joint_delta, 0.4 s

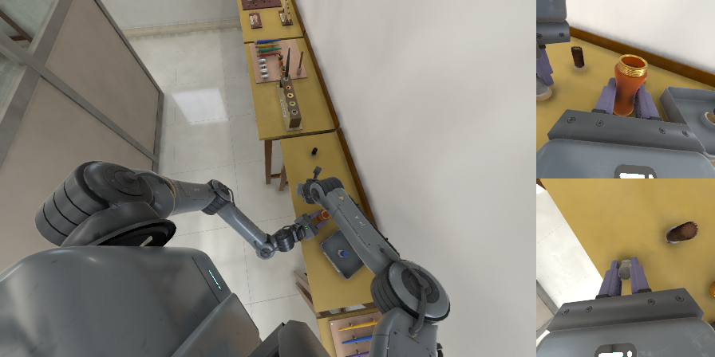R joints 69 -6 -110 64 -47 -21 -64, 483 132 36, 26 22 -94, 65 -76 0, 20. L joints 19 12 -94 71 68 -23 -144, 462 -6 38, 96 -16 -21, -16 -99 -1, 34. Torso joints 517. Base. Camera 195 44 824, 23 28 -93, 78 -63 0

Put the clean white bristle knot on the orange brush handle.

R536527518567466495513497 L500499500499500500500466 B500500500
